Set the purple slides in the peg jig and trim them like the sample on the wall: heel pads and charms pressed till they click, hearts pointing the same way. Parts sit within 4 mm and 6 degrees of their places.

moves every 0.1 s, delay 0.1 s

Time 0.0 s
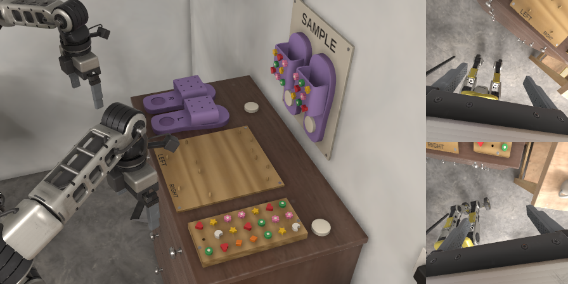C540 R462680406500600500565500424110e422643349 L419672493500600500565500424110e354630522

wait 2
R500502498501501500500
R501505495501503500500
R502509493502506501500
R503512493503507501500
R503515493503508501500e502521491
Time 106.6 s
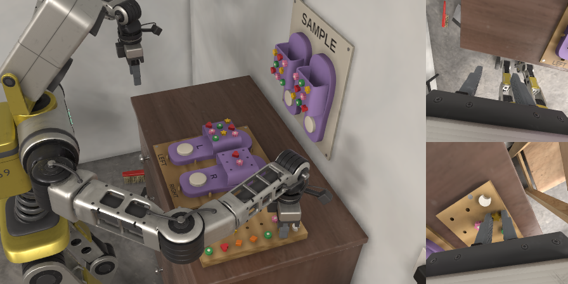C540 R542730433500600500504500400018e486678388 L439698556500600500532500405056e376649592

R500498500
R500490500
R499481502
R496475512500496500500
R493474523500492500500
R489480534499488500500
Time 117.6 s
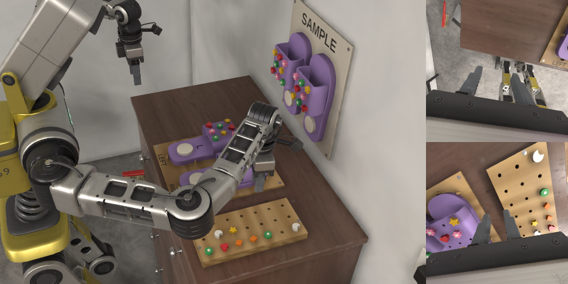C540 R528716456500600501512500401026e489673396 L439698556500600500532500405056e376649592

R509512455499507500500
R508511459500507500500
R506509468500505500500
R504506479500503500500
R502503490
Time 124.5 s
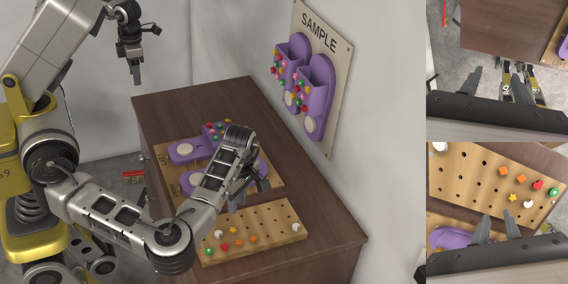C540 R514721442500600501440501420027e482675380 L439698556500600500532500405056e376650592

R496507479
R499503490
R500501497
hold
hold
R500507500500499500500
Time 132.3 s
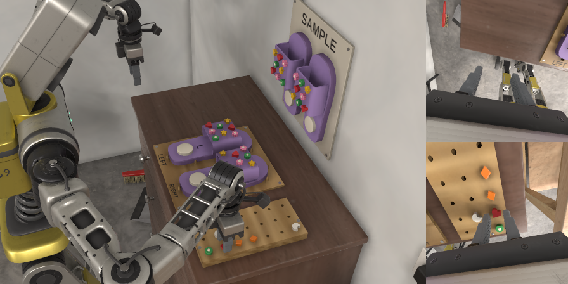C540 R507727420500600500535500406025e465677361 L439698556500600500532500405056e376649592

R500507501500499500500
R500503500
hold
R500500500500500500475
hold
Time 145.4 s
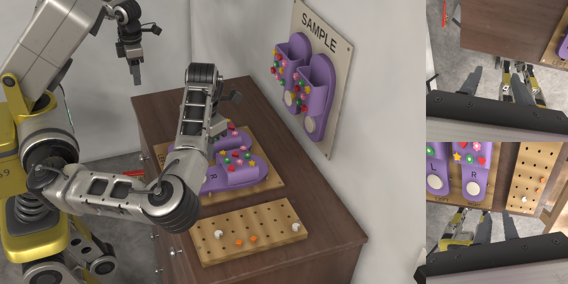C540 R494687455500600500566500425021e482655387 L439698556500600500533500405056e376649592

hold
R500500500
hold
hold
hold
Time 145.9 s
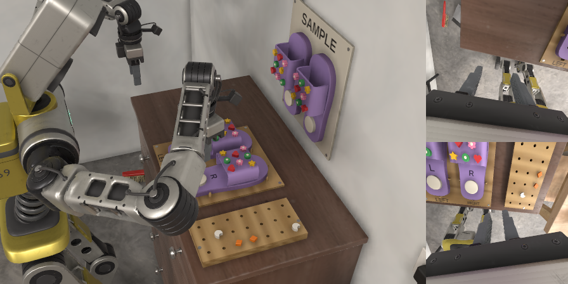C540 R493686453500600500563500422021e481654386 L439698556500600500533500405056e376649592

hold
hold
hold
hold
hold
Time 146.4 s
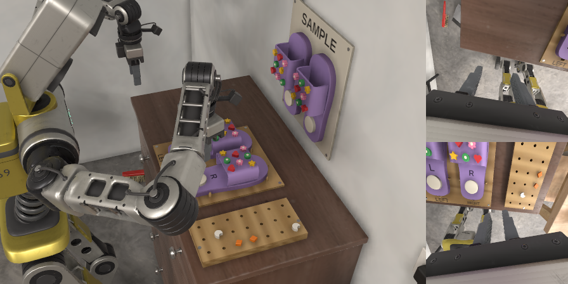C540 R493686453500600500563500422021e481654386 L439698556500600500532500405056e376649592

done
